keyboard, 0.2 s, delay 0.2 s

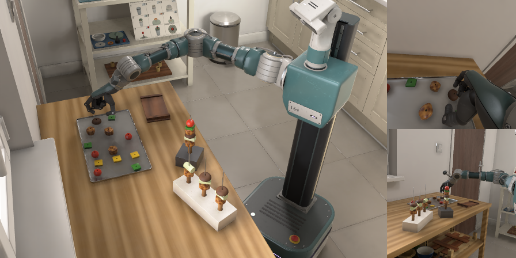R -342 1007 1313, -6 94 -33, -98 0 19, 28, tips 16 17 106, 16 77 108, 6 44 74, -9 40 66, -21 39 59. Base. Camera 1820, 1 63 78, 100 -2 0

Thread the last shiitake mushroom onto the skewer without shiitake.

> a1 f4 w2
